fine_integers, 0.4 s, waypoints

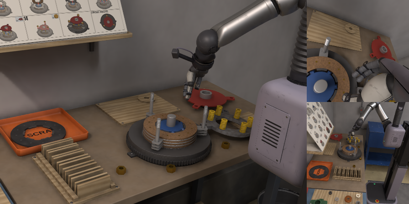R 472 -62 167, -8 26 -96, 73 -64 -23, 33, tips 13 17 104, 20 63 105, 5 63 105, -8 34 55. Base. Camera -393 772 676, 71 -57 -41, -60 -80 8
47154,-6171,16652,-26199,-11632,-521,3308,1275,1745,10433,2001,6284,10524,532,6343,10521,-843,3366,5537,0,0,0

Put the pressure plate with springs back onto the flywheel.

46548,-9470,17652,-26520,-4477,-692,3388,1214,1550,10399,1982,6221,10511,533,6305,10484,-843,3369,5561,2,6,1
